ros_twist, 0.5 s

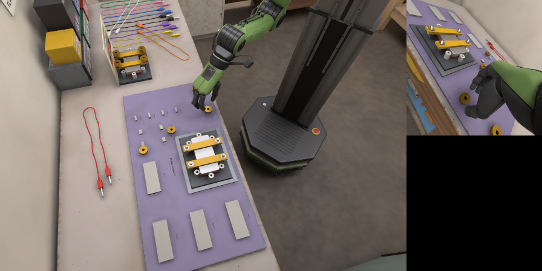R 564 -220 51, 0 0 -100, 98 -20 0, 36, tips 15 21 124, 23 72 125, 6 73 125, -10 40 66. Base. Camera 1007 78 728, -42 -29 -86, -59 81 1

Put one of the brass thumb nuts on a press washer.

twist: {linear: {x: 0.007, y: 0.013, z: -0.041}, angular: {x: 0.00, y: 0.00, z: 0.05}}
gripper: {position: 0.037}
thumb: {thumb_x: 0.000, thumb_y: 0.000, thumb_z: 0.000}
index: {index_x: 0.000, index_y: 0.000, index_z: 0.000}
middle: {middle_x: 0.000, middle_y: 0.000, middle_z: 0.000}
ring: {ring_x: 0.000, ring_y: 0.000, ring_z: 0.000}
cmd_vel: {linear: {x: 0.000, y: 0.000}, angular: {z: 0.000}}
